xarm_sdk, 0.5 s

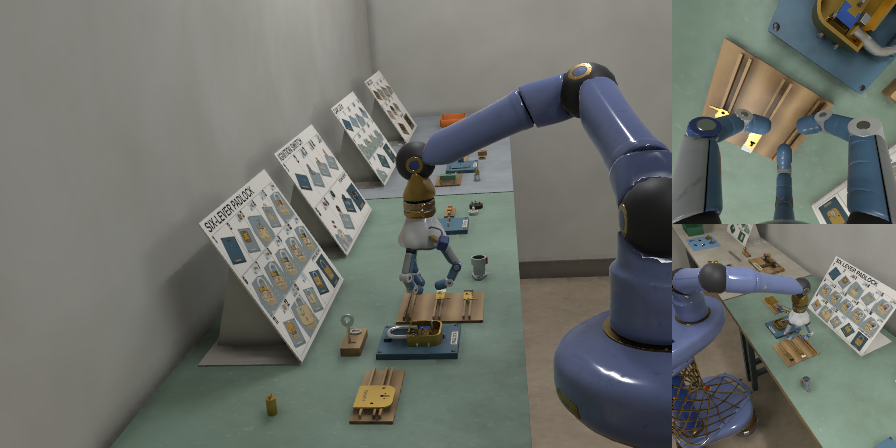R 275 -441 52, 0 1 -100, 92 -38 -1, 32, tips 0 -24 133, 21 12 132, -21 12 133. Base. Camera 707 1006 617, -18 -95 -27, -97 21 -10
arm.set_servo_cartesian([275.4, -440.8, 51.9, -179.6, -0.5, 67.6])
arm.set_gripper_position(191)
arm.move_thumb(0.0, -24.2, 132.5)
arm.move_index(20.7, 11.8, 132.5)
arm.move_middle(-20.6, 12.3, 133.0)
base.move(0.0, 0.0, 0.0)

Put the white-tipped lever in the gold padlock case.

arm.set_servo_cartesian([241.8, -505.7, 39.6, -179.5, 0.1, 67.2])
arm.set_gripper_position(190)
arm.move_thumb(0.0, -23.6, 132.6)
arm.move_index(20.9, 11.9, 132.7)
arm.move_middle(-20.5, 12.1, 133.1)
base.move(0.1, 0.1, 0.0)
